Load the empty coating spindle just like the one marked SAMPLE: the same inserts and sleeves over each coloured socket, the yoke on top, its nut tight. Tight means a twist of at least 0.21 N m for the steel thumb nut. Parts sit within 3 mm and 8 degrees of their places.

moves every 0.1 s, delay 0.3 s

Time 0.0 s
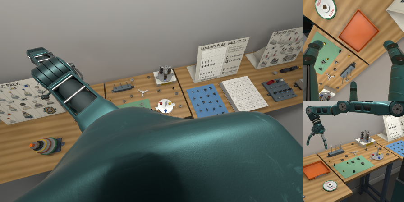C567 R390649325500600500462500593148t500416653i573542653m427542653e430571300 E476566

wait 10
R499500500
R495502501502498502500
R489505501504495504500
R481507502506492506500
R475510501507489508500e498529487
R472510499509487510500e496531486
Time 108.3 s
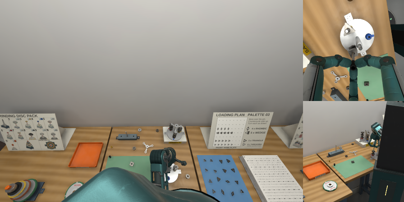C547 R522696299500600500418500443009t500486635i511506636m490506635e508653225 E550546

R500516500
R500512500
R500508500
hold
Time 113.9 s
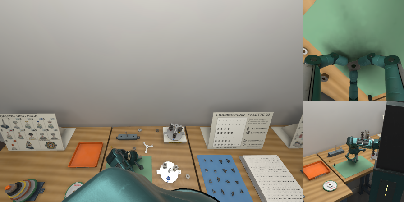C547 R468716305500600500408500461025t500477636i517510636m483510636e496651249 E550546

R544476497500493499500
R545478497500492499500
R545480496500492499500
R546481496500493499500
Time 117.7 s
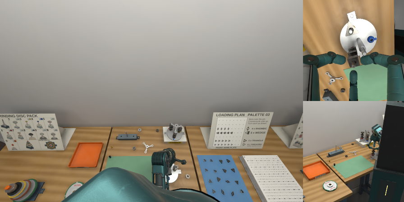C547 R522698299500600500425499434037t500472636i523513636m477513636e508653223 E550546

R457497533
R457497532
R457497532500501501500
R457498532
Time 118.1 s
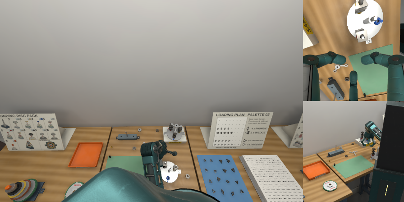C547 R509692310500600500425500434038t500472636i523513636m477513636e508653237 E550546

R457499533
R457499533500501500500
R458500532
R458500532501501501500
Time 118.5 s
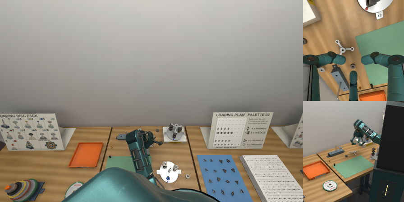C547 R490691325500600500424500435038t500472636i523513636m477513636e500651254 E550546

R458501532501501501500
R458502532
R461504529
R467505525500501500500
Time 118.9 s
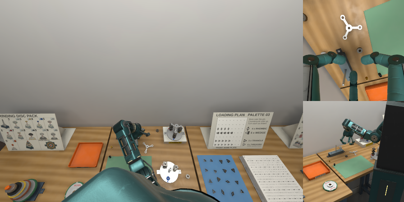C547 R473692339500600499423500436038t500472636i523513636m477513636e489643270 E550546

R478507517
R488508509
R496506502
R500502500501500501500
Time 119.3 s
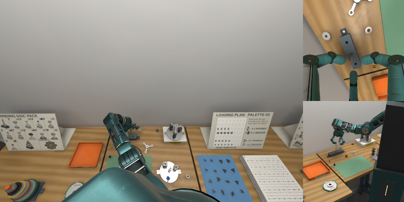C547 R456693352501600499422500437038t500472636i523513636m477513636e477629285 E550546

hold
hold
R500510500t500504500i498499500m502499500
R501519500t500506500i496498500m504498500
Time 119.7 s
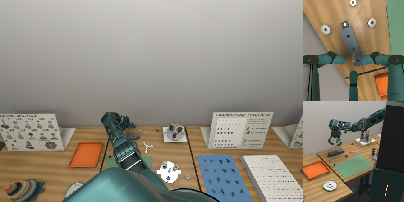C547 R453695355500600500422500437038t500472636i523513636m477513636e474625289 E550546

R501518500
R501511500t500504500i496498500m504498500
R500505500i496498500m504498500
Rt500503500i496498500m504498500
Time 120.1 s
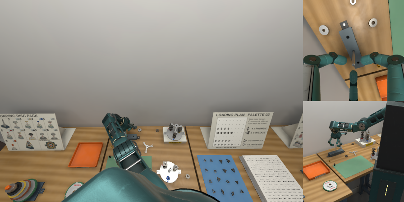C547 R453699355500600500422500437033t500476636i522513636m478513636e473624290 E550546

R500500499t500503500i496498500m504498500
Rt500503500i496498500m504498500
Rt500504500i496498500m504498500
Rt500504500i496498500m504498500
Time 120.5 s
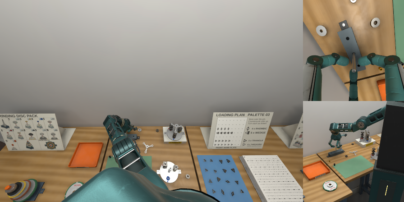C547 R453703355500600500422500437023t500480636i517510636m483510636e473622291 E550546

Rt500504500i496498500m504498500
Rt500504500i496498500m504498500
Rt500504500i496498500m504498500
Rt500504500i496498500m504498500
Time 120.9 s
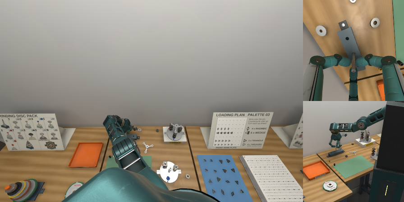C547 R453703354500600500422500437013t500485636i513507636m487507636e473622291 E550546

Rt500500499i499499499m501499499
Rt500501498i497498497m503498497
Rt500503497i494497495m506497495
Rt500505497i494496495m506496495
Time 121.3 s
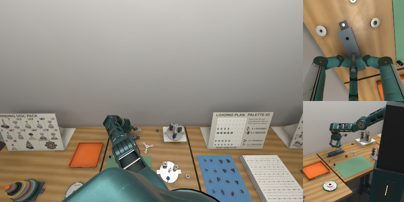C547 R453702355500600500422500437005t500489637i509505637m491505637e473622291 E550546

hold
hold
R500490501t500506496i491495493m509495493
R502480501t500508494i489493490m512493490
R513475503500502500500
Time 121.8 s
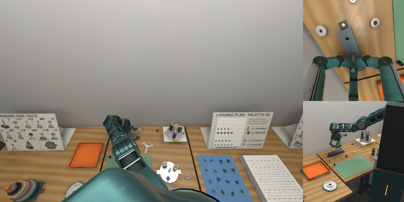C547 R453703354500600500422500437004t500489635i508505636m492505636e473622291 E550546

R527477506500504500500t500508494
R541485511500505500500
R549495513499506500500
R552501514499506500500
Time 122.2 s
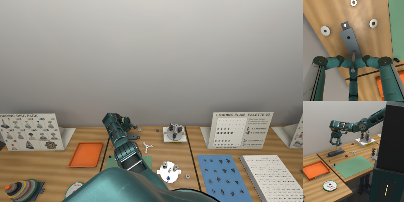C547 R455696355500600500421500438003t500490635i508505635m492505636e476626289 E550546

R551502514500506499500
R551503514500507499500
R551504514500507500500
R551505514501506500500
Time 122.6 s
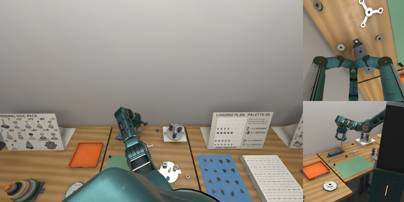C547 R475692360499600500416499445003t500490635i508505635m492505636e485630289 E550546

R551507513501506499500
R547508512500506499500
R540509511500506500500
R526510508
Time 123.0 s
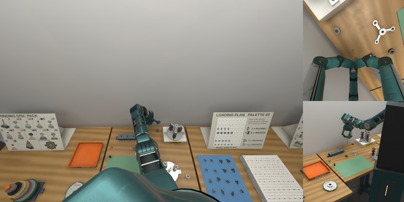C547 R497694365499600500412499453003t500490635i508505635m492505636e496630293 E550546

R513510504501502499500
R505506501
hold
R499500499500500500500
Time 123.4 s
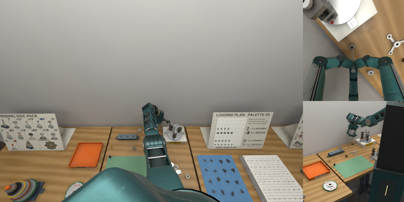C547 R514698369499600499408499460003t500490635i508505635m492505636e503625298 E550546

hold
R500500500
hold
R499501500
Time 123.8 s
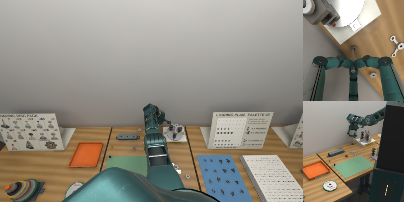C547 R515700370500600500408500461003t500490635i508505635m492505636e504624299 E550546

R498503498
R497504498
R498505499
R500505500
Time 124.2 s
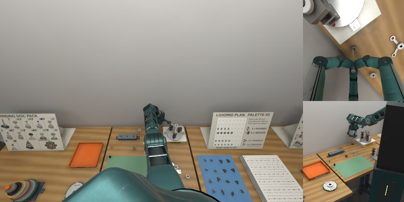C547 R515700369500600500408500461003t500490635i508505635m492505636e503624299 E550546

R501506500
R500505498
R498502494
R495501489
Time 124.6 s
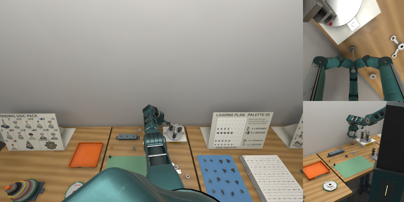C547 R514702369500600500408500461003t500490635i508505635m492505636e503623300 E550546

R491500484
R489500484
R490500488
R494499493
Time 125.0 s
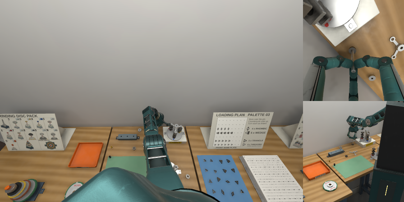C547 R513704367500600500408500461003t500490635i508505635m492505636e502627297 E550546

R498498497
R499495500
R500489500
R500488500
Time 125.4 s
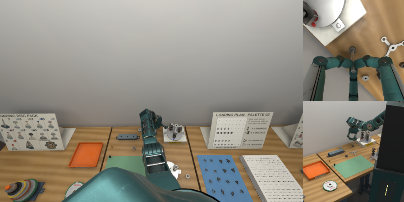C547 R509703362500600500408500461003t500490635i508505635m492505636e501632291 E550546

hold
hold
hold
hold
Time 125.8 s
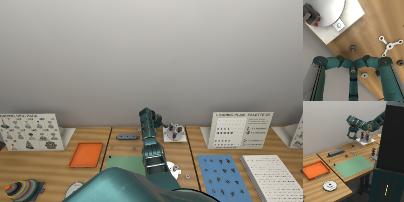C547 R509700362500600500408500461003t500490635i508505635m492505636e501633290 E550546

R498498497
R496495492500501500500
R492494484500502500500
R487493475500502500500
